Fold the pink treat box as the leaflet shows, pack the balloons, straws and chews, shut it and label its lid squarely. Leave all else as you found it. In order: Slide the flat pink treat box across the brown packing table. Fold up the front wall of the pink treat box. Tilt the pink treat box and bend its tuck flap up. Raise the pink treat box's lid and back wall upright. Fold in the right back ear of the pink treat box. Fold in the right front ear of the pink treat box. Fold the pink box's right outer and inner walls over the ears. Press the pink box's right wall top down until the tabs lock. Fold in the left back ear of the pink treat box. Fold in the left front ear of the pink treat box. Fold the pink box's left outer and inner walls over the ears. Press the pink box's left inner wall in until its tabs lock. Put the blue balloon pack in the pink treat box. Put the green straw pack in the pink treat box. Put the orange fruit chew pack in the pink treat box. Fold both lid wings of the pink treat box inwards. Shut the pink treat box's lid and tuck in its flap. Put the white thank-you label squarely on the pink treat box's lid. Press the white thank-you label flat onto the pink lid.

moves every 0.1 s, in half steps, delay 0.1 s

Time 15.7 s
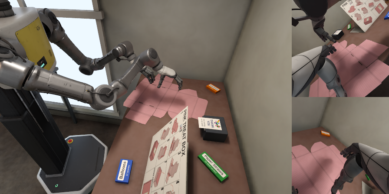C540 R532653457506600499599494490104t508484631i525620632m507617633r489615631e448620392 L487661483504600494416506555103t506539615i525358612m507357612r488357608e390652518

Rt498480485i500518483m500522481r500524482
Ri500511488m500513488r500517486
Ri500505494m500506494
Rr500505494
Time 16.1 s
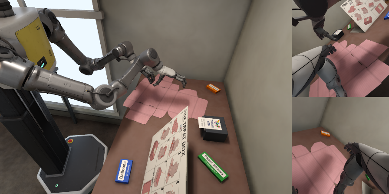C540 R532653457506600499599494490104t506461615i525642614m507642614r489639613e448620392 L487661483504600494416506555103t506539615i525358612m507357612r488357608e390652518

Rr500504496
R497518497 L522508508
R494548498 L560526522501502498500
R494570498 L589538534
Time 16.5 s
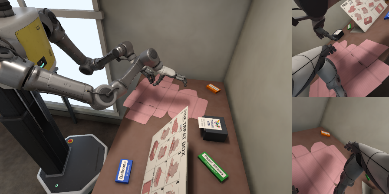C540 R532655457506600499599494490104t506461615i525643612m507643612r488643608e447621392 L490663484504600494417506555103t506539615i525358612m507357612r488357608e393651519

R496576499 L598542539501502498500
R494576498 L598540539
R491572498 L597540537501502496500
R490572497 L595538536
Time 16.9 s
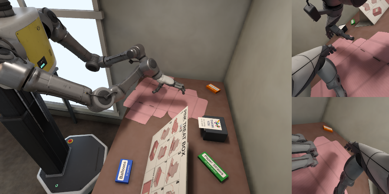C540 R532671457506600499599494490104t506461615i525643612m507643612r488643608e443626393 L510672493503600495418505556103t506539615i525358612m507357612r488357608e407644520

R493570496 L594540538501502496500
R494562498e492504512 L594540538
R496554499501498498500 L591544535501502496500
R497542497 L570548525
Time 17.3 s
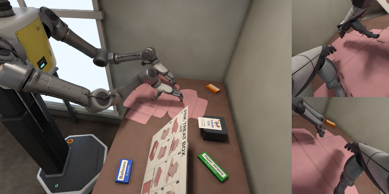C540 R530685457506600499599493490104t506461615i525643612m507643612r488643608e440628395 L530681501504600495419506558103t506539615i525358612m507357612r488357608e424632519

R497530497 L537552513503500497500
R497520497e505490510 L510548503
R497514497e509486508 L500534500
R498508496e508488506 L497518497
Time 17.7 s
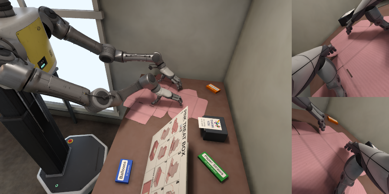C540 R530692457507600500599493491104t506460614i525643612m507643612r488643608e440627396 L538691504505600495419506558103t506539615i525358612m507357612r488357608e431626515

Re504496508
hold
hold
R497504497
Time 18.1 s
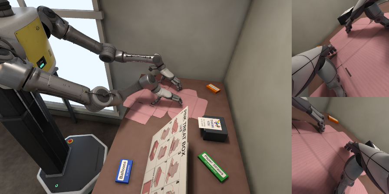C540 R530692457505600500599495491104t506460614i525643612m507643612r488643608e441626397 L538692504504600497419505558103t506540614i525358612m507357612r488357608e432625514

R492504494 L487504494497498497500
R483504489500498497500 L473504488497496497500
R470504480500494497500 L455502482497494497500
R458504472500490494500 L440502475497490497500
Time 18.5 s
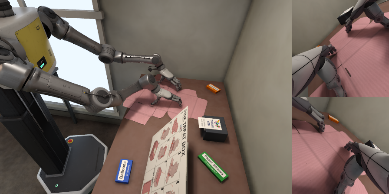C540 R529692456505600499600495492104t506460614i525643612m507643612r488643608e440629392 L535692503504600497418505557103t506540614i525358612m507357612r488357608e426631515

R454502464500490494500 L435502469497488497500
R451504461501490496500 L436504467497490497500e432558487
R455504460500490497500 L440504465497490497500
R457504458500490497500e480522434 L442504464498490499500
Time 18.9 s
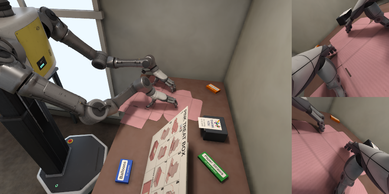C540 R519692449506600500600494499104t506460614i525643612m507643612r488643608e435636378 L523692497506600497414506551103t506540614i525358612m507357612r488357608e411643514

R460504458500490497500 L443504462498490499500
R459504455500490497500 L443504459498492499500
R462504455500490497500 L445504456498492499500e450528494
R462504455500492497500 L447504455498492499500e452524498
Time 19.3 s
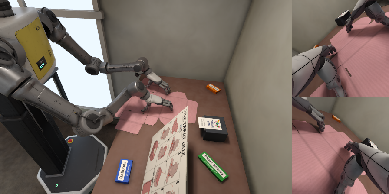C540 R512692441506600500600494506104t506460614i525643612m507643612r488643608e431640365 L512692489506600498411506545103t506540614i525358612m507357612r488357608e400650510

R463504453501492498500 L448504456498492499500e454520498
R465504452501492498500 L449504455496492499500e457516501
R468504454500492497500 L452504454496492499500e462516499
R473504461500492497500t500501501 L458504459498494499500e467514498
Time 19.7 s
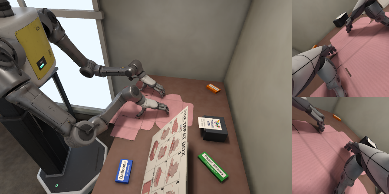C540 R505692432506600501599494511104t506460614i525643612m507643612r488643608e427641354 L502692480506600498408506540103t506540614i525358612m507357612r488357608e392654510

R481504470 L469504471498496499500e477510496
R489504482 L483504483t500499500
R495504493501498496500
hold
